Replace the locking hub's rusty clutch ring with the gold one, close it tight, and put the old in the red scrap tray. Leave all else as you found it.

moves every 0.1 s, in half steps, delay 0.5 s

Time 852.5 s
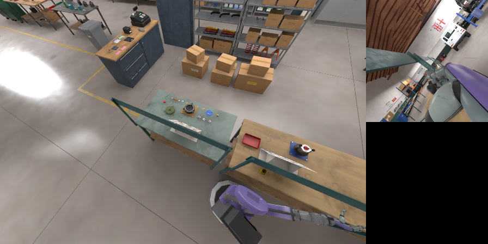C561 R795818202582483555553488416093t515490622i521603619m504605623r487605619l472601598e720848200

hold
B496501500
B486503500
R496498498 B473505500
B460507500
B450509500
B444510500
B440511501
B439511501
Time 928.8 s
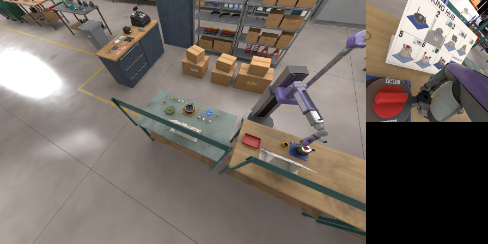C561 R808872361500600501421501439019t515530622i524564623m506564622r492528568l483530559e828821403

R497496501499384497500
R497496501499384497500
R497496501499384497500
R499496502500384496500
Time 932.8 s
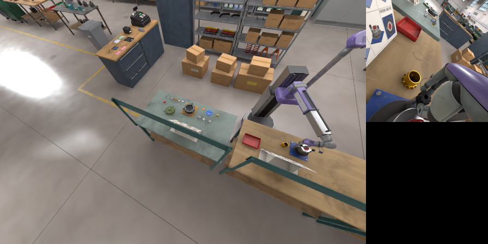C561 R807872361500600500425500566023t514527622i524565623m506566623r492531578l482532570e830821371

R498498504501444498500r500499496l502500496
R498498504500412500500t503520493i498488497r500499496l501499496
R498498504498394499500t503523491i498487496m500490496r500499496l501499496
R498498504498386499500t502526490i498486496m500489496r500499496l500499496
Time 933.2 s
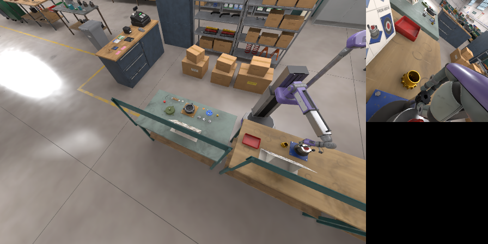C561 R808872361500600500426500567021t514529622i524565623m506565623r492531576l482532568e830821370

R498498504498384499500t502527489i498485496r500499496
R498498504497384501500r500499496l500500498
R498498504497384501500r500499496l500501498
R498498504498384499500
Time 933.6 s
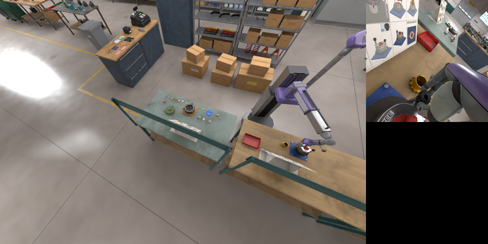C561 R808872361500600501404500528019t515529622i524564623m505564622r492530572l484531563e833821379

R498498504498386499500
R496498503496384498500t502526489m500488495r500500497l501500499
R496498503496386498500
R496498503496386498500
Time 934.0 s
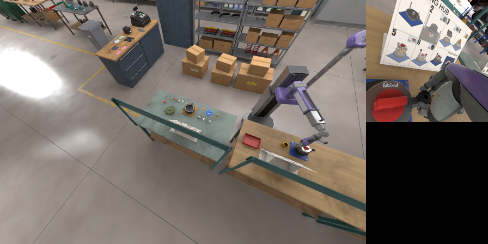C561 R808872361500600501415501448019t515530622i525563623m505564622r492528568l483530559e830821401

R497498501499384497500
R497498501499384497500
R497498501499382497500
R497498501499384497500
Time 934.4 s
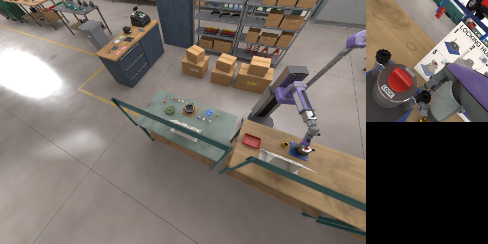C561 R808872361499600501481501402018t514530622i525563623m505564622r492528565l483531557e814821413

R497498501502384496500
R498498499502384496500
R498498499501384498500
R499496502501388498500t501513496i498492499m500494498
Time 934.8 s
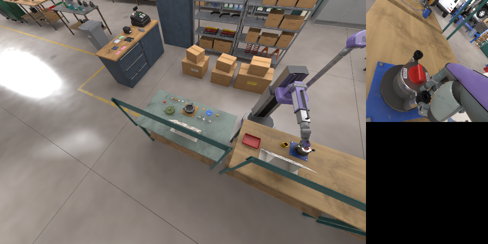C561 R808872361498600500560501420018t514530622i525563623m505564622r492528564l484531556e796821407

R500496500503396499500t499500500i500499500m499500500r500500501
R500498500503424499500t500499500i500501500m500501500r500500501
Rr500500499
R499498502502514501500t499500500i500501500m500501500r500500499
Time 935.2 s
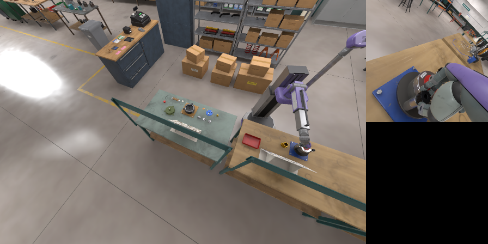C561 R807872361499600499600500491018t514530622i525563623m505564622r492528564l484531556e786821387

R499498502502556501500t499500500i500501500m500502500
R498498504500588500500t499496499i500505499m500505500r500500501l500500501
R498498504498606499500t501495499i499507499m501505500r499501505l499500505
R498496504498612499500i499505499m501503500r499501506l500499507
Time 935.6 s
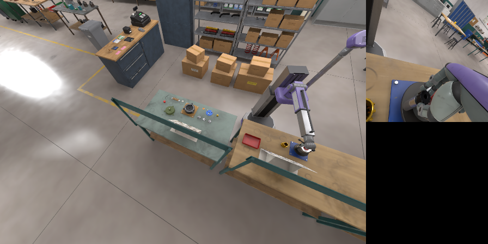C561 R808872361500600499586500551022t514528622i525565623m505565623r493528565l484531556e790821369

R498496504498614499500t501499500i499502500r499503509l499501509
R498496504498616499500i499499500l500501505
R500498504497616501500t501502500r500502505l500501503
R501498503499616502500i500499500r500501503l500501505
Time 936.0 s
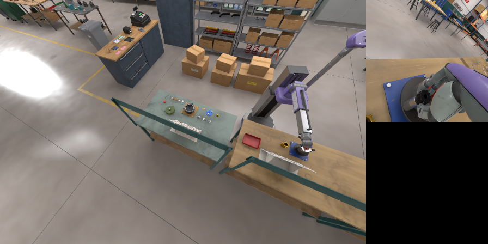C561 R807872361499600500600501509028t513526622i525568623m505569623r493528566l484531557e787821376

R501498503499616502500
R499498502497616501500l499501504
R501498503496614503500
R502496501498614504500
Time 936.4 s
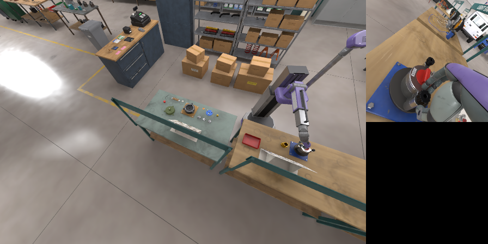C561 R807872361500600501574501433032t514523622i524571623m506571623r492531575l483531565e789821398

R500496500498616504500
R500498500500616504500
R499498502500616504500
R498498499501616503500
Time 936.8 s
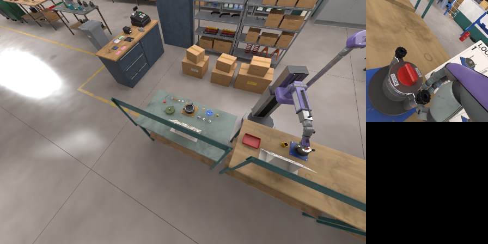C561 R807872361501600501500501400031t515525621i524570623m506571623r492531578l482532570e804821412

R498498499501616503500
R500498500503614504500
R499496502504616502500
R499496502502610501500t500502500i500499500m500497500
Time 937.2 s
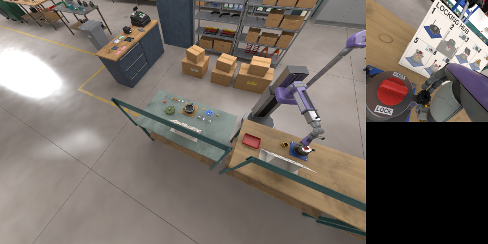C561 R808872361502600500433501425031t515525621i524570623m506571623r492531578l482532570e823821409

R499498502502602501500t500504500i500497500m500495500
R499498502504576500500
R497496501504536500500t500503500i500497500m500495500
R496496503503510499500t500498500i500497500m501500500
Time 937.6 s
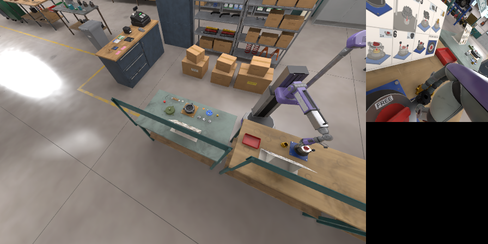C561 R808872361501600499400501509031t515525621i524570623m506571623r492531578l482532570e833821391

Ri500497500
Rt500499500i500497500m500501499
R499498502500480500500i500497500m499500500
R499498502498444499500t501505499i499499500m499497499
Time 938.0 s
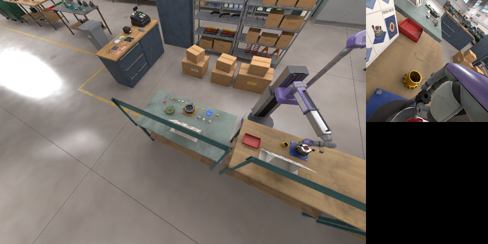C561 R808872361500600499423500563025t515527621i524568623m506567623r492531578l482532570e830821372

R501498503498410499500t501513497i499496499m499493498r500499496l501500497
R500496504500394500500t502520494i498492498m500489497l502499496
R498496504499388502500t502523491i498488496m500487495r500499496
R498498504497384501500t502523491i498487497r500499496l502500496
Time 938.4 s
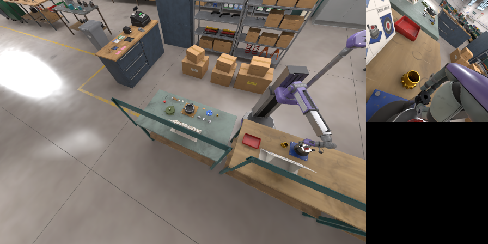C561 R807872361500600500425500566025t515526622i524565623m507567623r492531578l482532570e830821370

R498498504497384501500t502525490i499487496m499486494r500499496l502500496
R498496504498384499500r500499496l501499496
R498496504498384499500t501524490m500487495r500499496l500499496
R498496504496384498500
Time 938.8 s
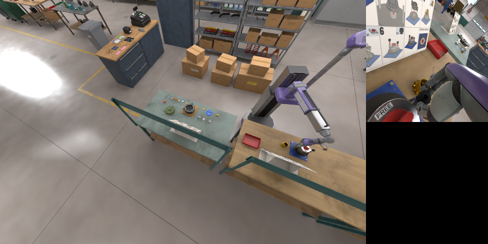C561 R808872361501600501400500508020t516529621i523564623m506565623r492531575l483531567e833821384

R498496504496386498500r500499496l501500497
R499496502496386498500r500499496
R499496502498384499500
R497496501498384499500r500500496l500501499
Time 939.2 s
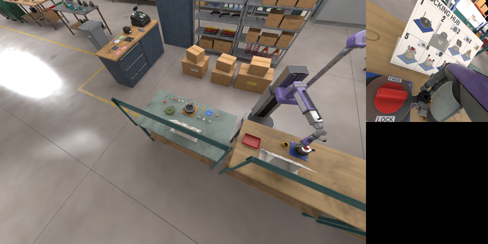C561 R808872361500600502428501431019t516530621i524564622m505563622r492529571l484530562e826821405

R497496501497384496500
R499496502497384496500
R499496502499384497500
R499496502501384498500
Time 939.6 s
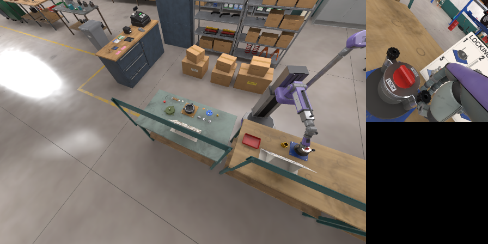C561 R808872361499600501502501400019t515530621i524564622m506564623r492528567l484530558e809821413

R499496502501384498500
R499496502501384498500
R499496502503388499500t502513496i499494499m500493498
R499496502503396499500t500499500i500499500m500499500r500500501l500499500
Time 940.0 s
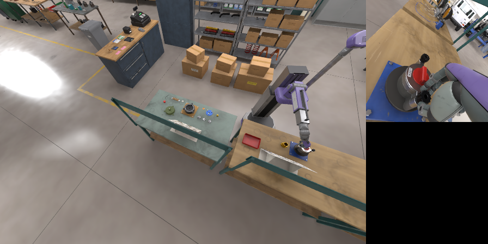C561 R807872361499600500575501434019t515530621i524564622m506564623r492528565l483531557e793821403

R499496502503424499500i500501500m500501500r500500501l501500500
Rr500500499l500501500
R499498502503514499500t499500500i500501500m500501500r500500499l500501500
R499498502501556498500t499499500m500501500
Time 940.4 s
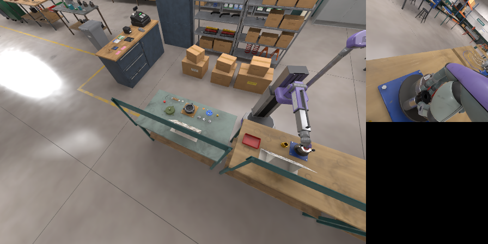C561 R807872361499600499599501511019t515530621i525564622m506564623r492528565l483531557e786821382

R498498504500588500500t500497500i500503500m500504500
R498498504500604500500t500497499i500503499m500504499
R499498502500612500500m500502499
R499498502498616499500t500499500i499501500m500501500r500500503l500499505
